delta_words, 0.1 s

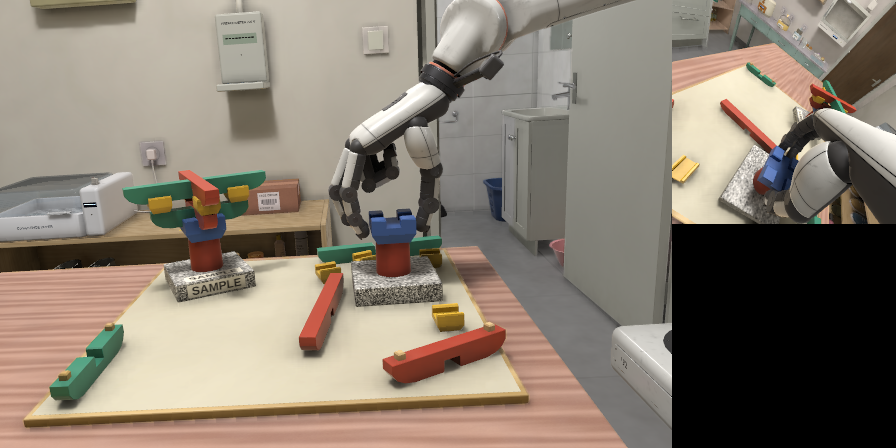R 65 210 807, 0 100 -1, -100 0 -3, 64, tips 22 23 177, 34 108 178, 9 108 178, -14 61 80, -31 59 72. Base. Camera 324, -2 25 97, 100 6 0

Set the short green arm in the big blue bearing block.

R up 3 open 6t500498500i500504500m500504500r500497508l501497507 B500500500
